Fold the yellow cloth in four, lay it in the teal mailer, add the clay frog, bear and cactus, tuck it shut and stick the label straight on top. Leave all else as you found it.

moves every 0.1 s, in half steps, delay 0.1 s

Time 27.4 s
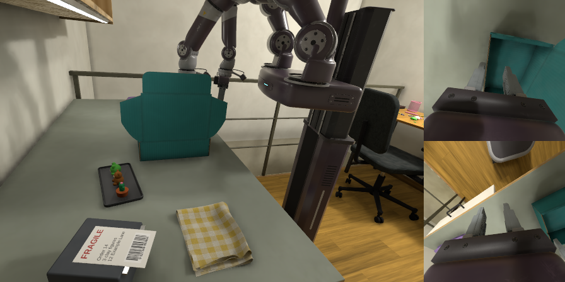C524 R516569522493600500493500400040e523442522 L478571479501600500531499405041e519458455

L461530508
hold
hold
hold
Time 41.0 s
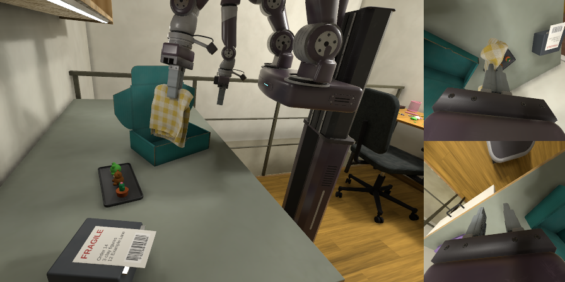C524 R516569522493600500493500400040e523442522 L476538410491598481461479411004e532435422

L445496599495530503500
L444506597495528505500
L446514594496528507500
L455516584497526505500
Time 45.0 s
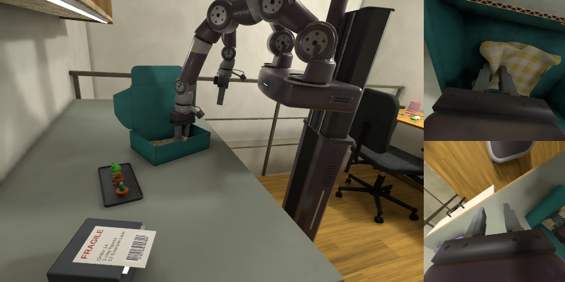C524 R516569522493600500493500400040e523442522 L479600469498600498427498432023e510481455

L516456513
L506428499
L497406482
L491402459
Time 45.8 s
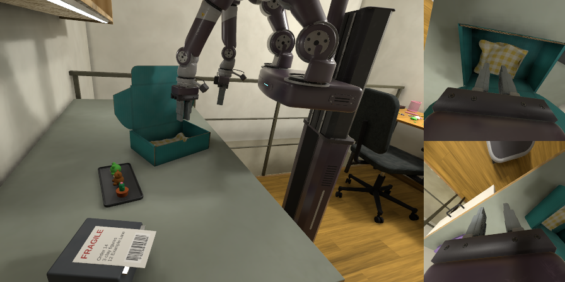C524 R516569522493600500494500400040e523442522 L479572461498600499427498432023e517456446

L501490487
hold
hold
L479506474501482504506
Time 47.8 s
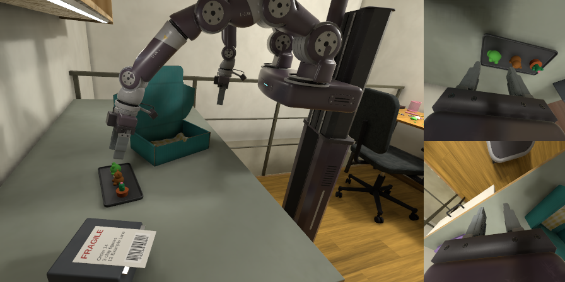C524 R516569522493600500493500400040e523442522 L435586406476596486551500414058e500484418

hold
L498518500500502500500
L496538501500504502500
L498544500
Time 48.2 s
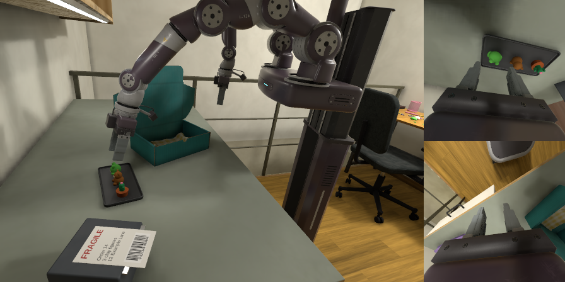C524 R516569522493600500493500400040e523442522 L434589406476596486551500414058e500485418

L500542500
L500540500
L502536500
L502520500
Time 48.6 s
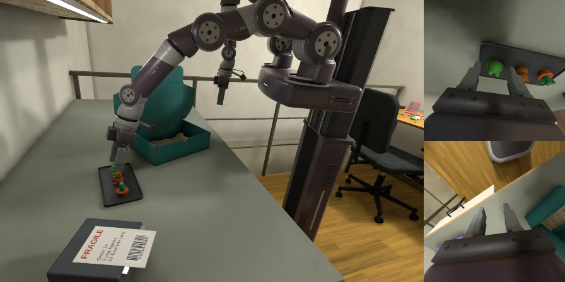C524 R516569522493600500493500400040e523442522 L433598406475596486550500413058e499495417

hold
hold
L502502500500500500497
hold
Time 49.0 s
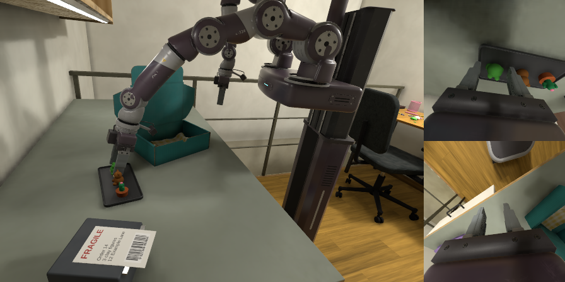C524 R516569522493600500493500400040e523442522 L433600406475596486550501413058e499497417

L502502500498500500497
hold
L504502499500500498497
hold
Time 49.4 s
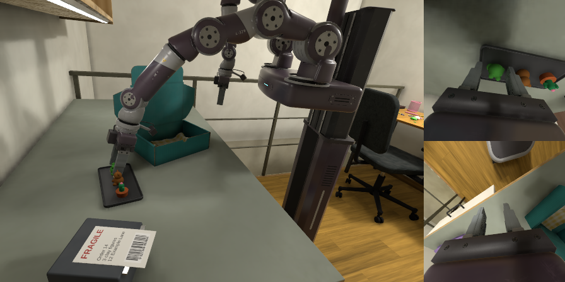C524 R516569522493600500493500400040e523442522 L433600406474596486550501413050e499497417

L504502499500500498497
hold
L504502499498500500497
hold
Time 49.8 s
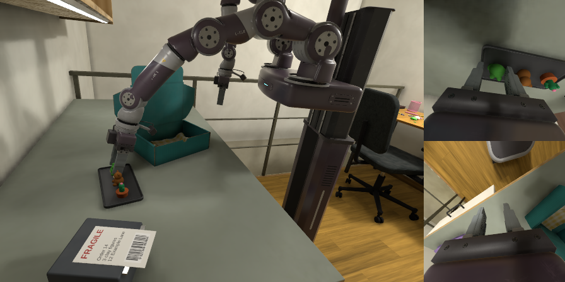C524 R516569522493600500493500400040e523442522 L433600406475596486550501413044e499497417

L504502501500500498497
L504502501500500498500
L504502499500500500497
hold
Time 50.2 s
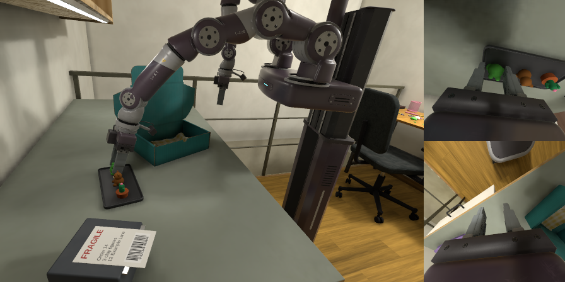C524 R516569522493600500493500400040e523442522 L433600407475596486550501413038e499497417

L504502499498500499497
hold
L504502499500500498497
hold
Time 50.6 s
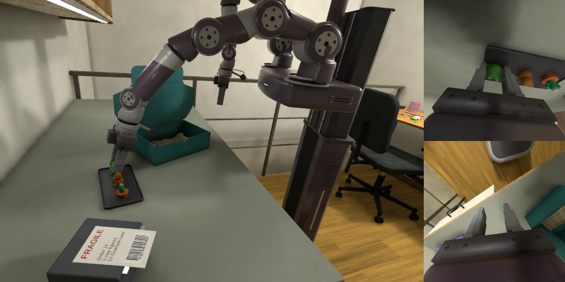C524 R516569522493600500493500400040e523442522 L433600406475596486550500413036e499497418

hold
hold
L506470499
L507438504500502500500
L514422523500514500500
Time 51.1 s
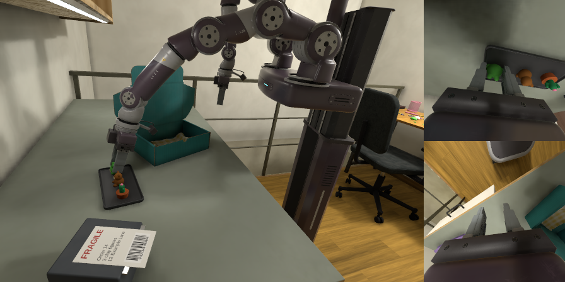C524 R516569522493600500493500400040e523442522 L434598406475596486550500413035e499495417

L531426548500528500500
L547436577500544500500
L558448599500556498500
L564460605500562498500
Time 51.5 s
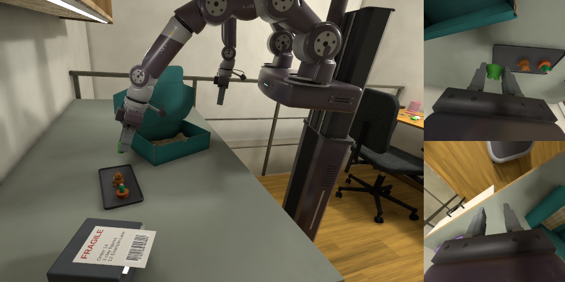C524 R516569522493600500493500400040e523442522 L439583416472595491532501405035e503476421

L567466609501562498500
L570472610501562498500
Re498500500 L568478613501562498500e539468546
L570488612501562498500
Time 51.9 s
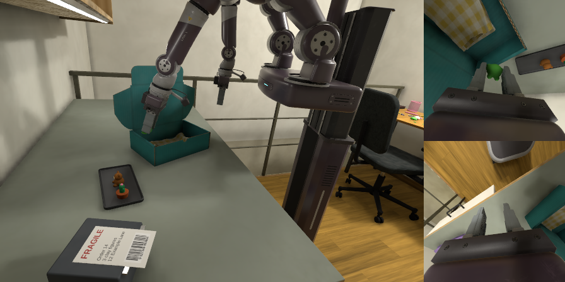C524 R516569522493600500493500400040e523442522 L454576439471595504486500401035e510462431

L570496612501562498500
L570506610502564500500
L566518603502562500500
L548548572502542500500
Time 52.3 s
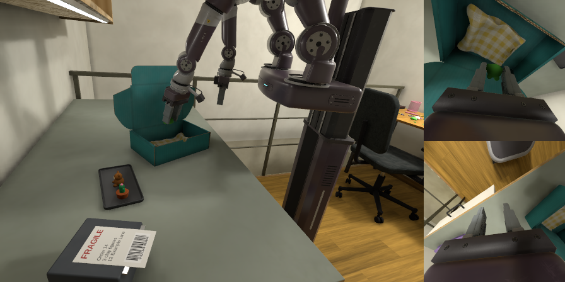C524 R516569522493600500493500400040e522442522 L469575462476596516444499417035e519461441

L525574539502518500500
L510582516
L505576505
L504558499
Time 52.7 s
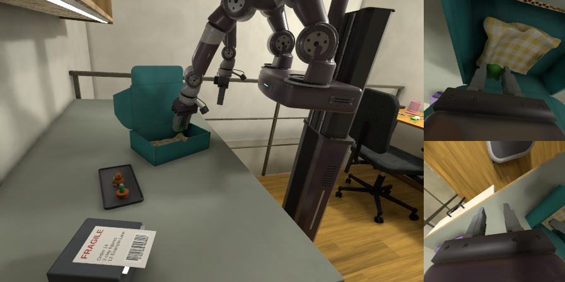C524 R516569522493600500493500400040e522442522 L475589472480596520429500430035e520474446

L502540500500500500513
L502520500
L502504500
L502496500
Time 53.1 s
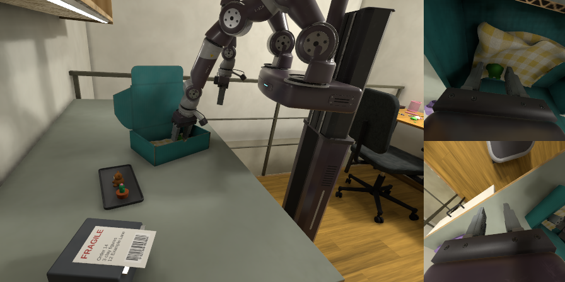C524 R516569522493600500493500400040e522442522 L476599472480596520429500430048e519483447

L502490500
L502464500
L501436498
L499416490
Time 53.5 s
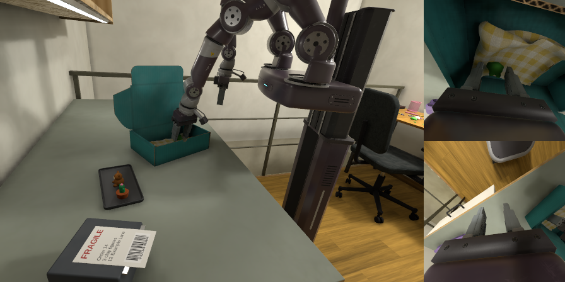C524 R516569522493600500493500400040e522442522 L475596472480596520429500430048e520480446

L492410475500494500500
L479432441500476498500
L464458410500456498500
L456476394500448498500
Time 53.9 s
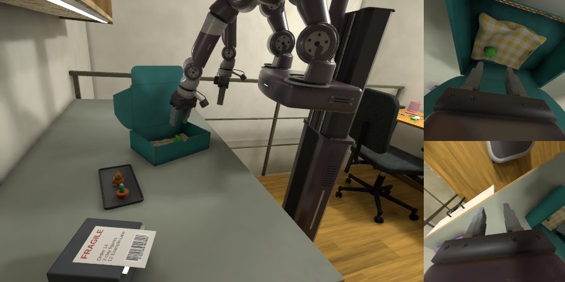C524 R517569522493600500493500400040e522442522 L473579466478596519435500424048e521465442

L457486387499448496500
L458494385497448497500
L458498385498448499500
L458506385498446499500
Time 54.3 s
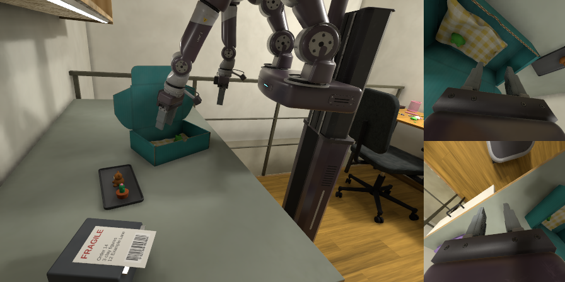C524 R516569522493600500493500400040e522442522 L462575443475596510468501405048e514461432

L458514385498446499500
L458520385498448499500
L458524387498448500500
L459528389498448500500
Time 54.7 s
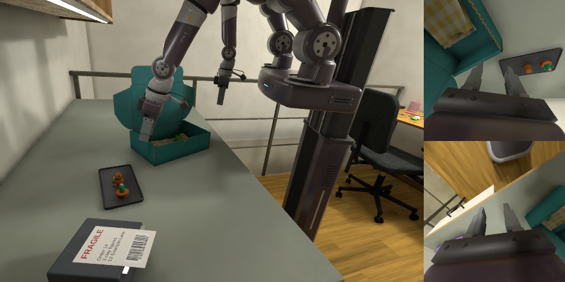C524 R516569522493600500493500400040e523442522 L452578419475597499507501400048e507465420

L462530392498448500500
L468526407498456499500
L475520428498466499500
L488510460498480500500
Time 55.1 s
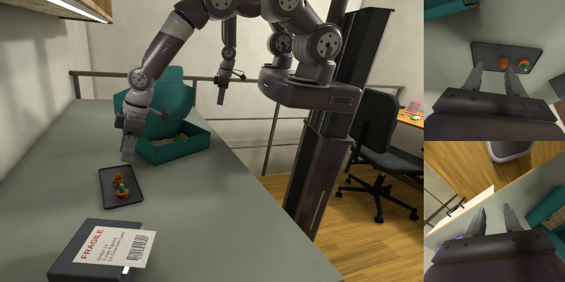C524 R516569522493600500493500400040e523442522 L443585397478597491542501409048e503477410

L498502486
hold
hold
L503518495
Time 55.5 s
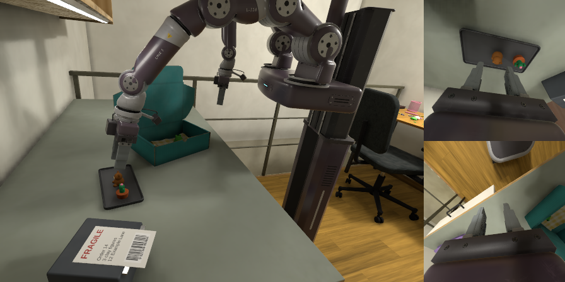C524 R516569522493600500493500400040e523442522 L441586392479597488549500413048e502481408

L503538489
L504544491
L503542497
L502540500
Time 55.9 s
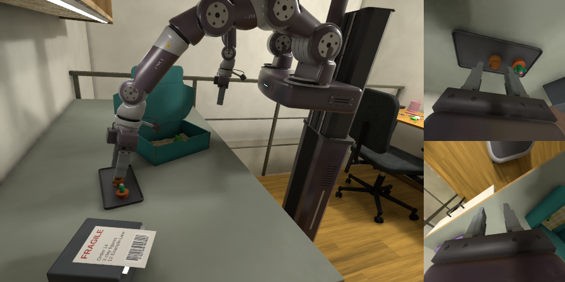C524 R516569522493600500493500400040e523442522 L441593390479597488549500413048e501487407

L502536500
L502522501
hold
hold
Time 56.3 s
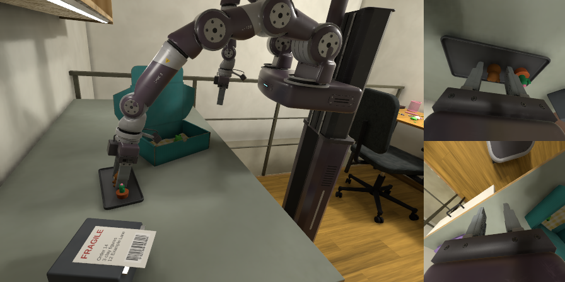C524 R516569522493600500493500400040e523442522 L441601390479597488550500413048e500494407

L502496501500500502497
hold
L502498500500500500497
hold
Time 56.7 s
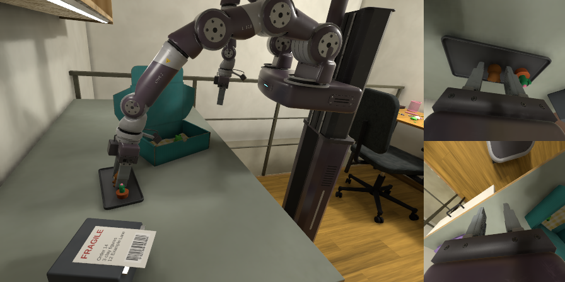C524 R516569522493600500493500400040e522442522 L441601390478597488549501413045e501493407

L502498500500500500497
hold
L502498501500500500497
hold
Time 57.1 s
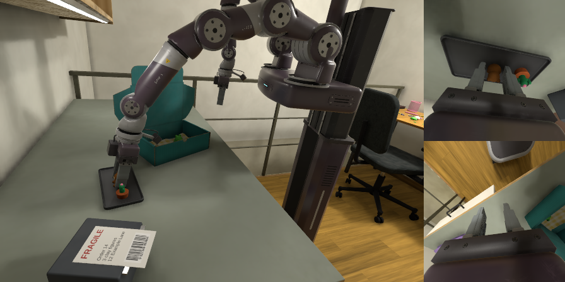C524 R516569522493600500493500400040e522442522 L441601390479597488549500413039e500494407

L502498501500500500497
hold
L502498500500500500497
hold
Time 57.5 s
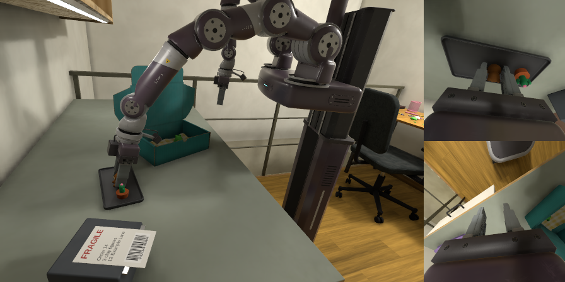C524 R516569522493600500493500400040e522442522 L442601390479597488549500413033e500494407

L502498500500500500497
hold
hold
hold
L502466501
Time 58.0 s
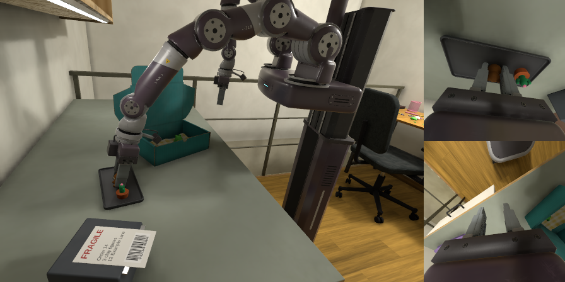C524 R516569522493600500493500400040e522442522 L441601390479597488549500413029e500494406

L503436505500502500500
L511426526500512500500
L523430550500526500500
L535444580500544500500
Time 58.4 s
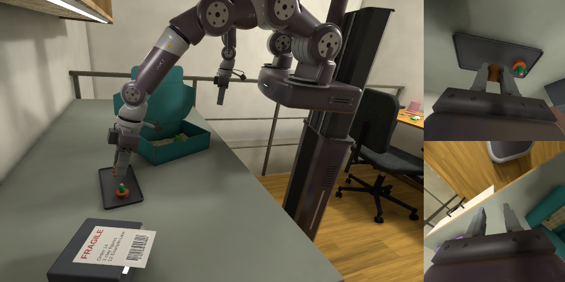C524 R516569522493600500493500400040e522442522 L442591392478597489546500411029e502483408

L543458603500556500500
L547466612500562498500
L550470613501564498500
L550476615501564498500
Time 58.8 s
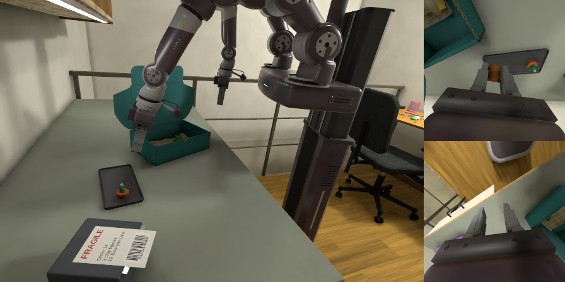C524 R516569522493600500493500400040e522442522 L451581412475597497510500400029e506468417

L550480615502562500500
L553484617502562500500
L553488617502564500500
L552498613501566498500
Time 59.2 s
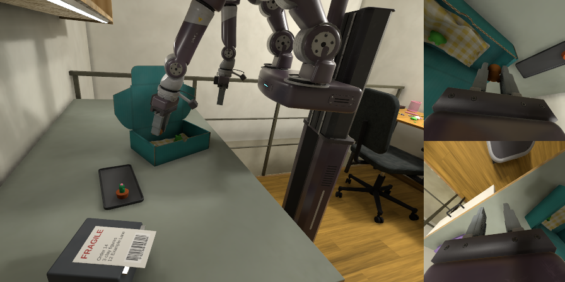C524 R516569522493600500493500400040e522442522 L462577437477597508464499407029e512461428

L547514602501562498500
L532546570502540500500
L515572535
L507580513
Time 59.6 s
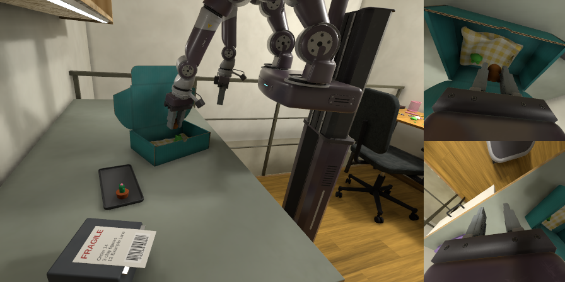C524 R516569522493600500493500400040e522442522 L472581457483597516430499429029e517465438

L503572503
L502554500
L502540500500500502513
L500520500
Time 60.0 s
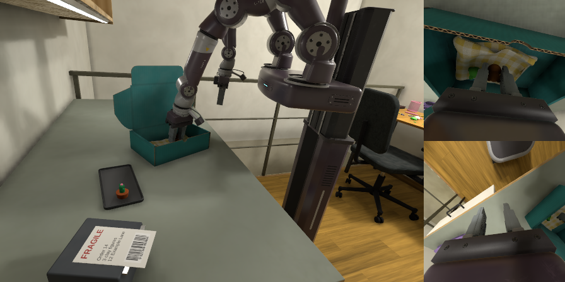C524 R516569522493600500493500400040e522442522 L473595458483597517429500430029e514479439

hold
L502496500
L502490500
L502466500
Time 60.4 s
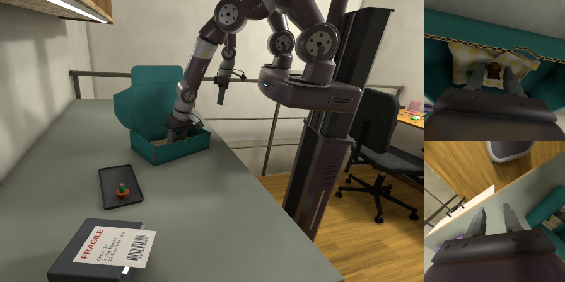C524 R516569522493600500493500400040e522442522 L473599459483597517429500430042e514481439

L501438498
L502416491
L496408478500496498500
L487430443500476498500
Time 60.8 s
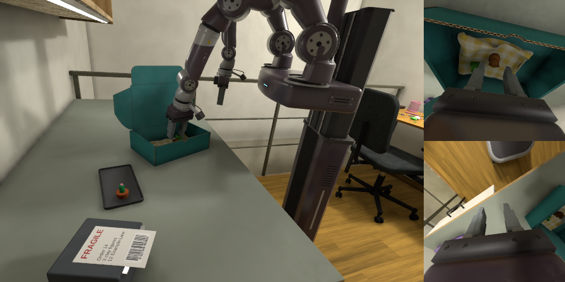C524 R516569522493600500493500400040e522442522 L473587458482597517429499430042e516471438

L477458409500456498500
L472476390500448498500
L472484383500448498503
L472494383500448498500
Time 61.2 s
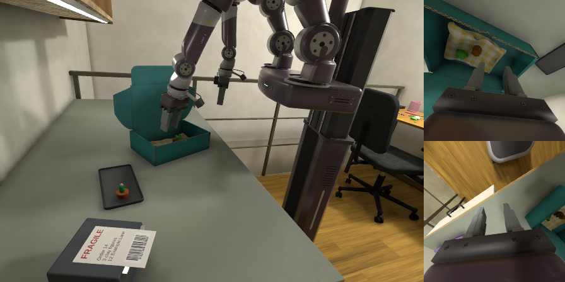C524 R516569522493600500494500400040e522442522 L467576441479597513450500413042e516460429

L472500383498446499500
L474506383498446499500
L474512383498446499500
L474520385498448499500
